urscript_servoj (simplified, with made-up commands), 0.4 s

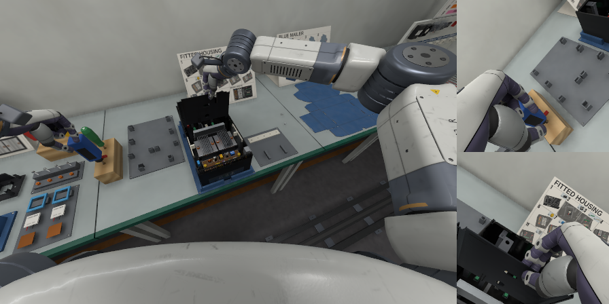R joints 98 19 -96 86 72 -50 53, 630 70 267, 2 20 -98, 89 44 11, 0, tips 14 39 124, 23 53 125, 7 51 125, -10 43 56, -22 42 51. L joints 123 106 -104 132 76 -78 31, 390 430 278, 0 0 -100, -100 -9 0, 8, tips 15 -30 124, 16 -64 125, 6 -43 74, -10 -40 66, -22 -39 59. Torso joints 675. Base. Head 0 54. Camera 123 0 611, 58 0 -81, 0 -100 0
right: servoj([1.7149, 0.3255, -1.6691, 1.5026, 1.2507, -0.8764, 0.9313])
right: rq_move(255)
right: set_thumb([0.014, 0.039, 0.124])
right: set_index([0.023, 0.053, 0.125])
right: set_middle([0.007, 0.051, 0.125])
right: set_ring([-0.010, 0.043, 0.056])
right: set_little([-0.022, 0.042, 0.051])
left: servoj([2.1506, 1.8564, -1.8106, 2.3012, 1.3261, -1.3607, 0.5493])
left: rq_move(233)
left: set_thumb([0.015, -0.030, 0.124])
left: set_index([0.016, -0.064, 0.125])
left: set_middle([0.006, -0.043, 0.074])
left: set_ring([-0.010, -0.040, 0.066])
left: set_little([-0.022, -0.039, 0.059])
set_torso([0.675])
set_base([0.000, 0.000, 0.0000])
set_head([0.0013, 0.9489])

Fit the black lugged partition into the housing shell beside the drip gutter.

right: servoj([1.7056, 0.3313, -1.6745, 1.5037, 1.2424, -0.8660, 0.9316])
right: set_thumb([0.014, 0.050, 0.120])
right: set_index([0.023, 0.049, 0.124])
right: set_middle([0.006, 0.045, 0.122])
right: set_ring([-0.011, 0.043, 0.056])
left: set_middle([0.006, -0.044, 0.073])
left: set_ring([-0.010, -0.040, 0.065])
left: set_little([-0.021, -0.039, 0.059])
set_base([0.000, 0.000, -0.0002])
set_head([0.0007, 0.9477])
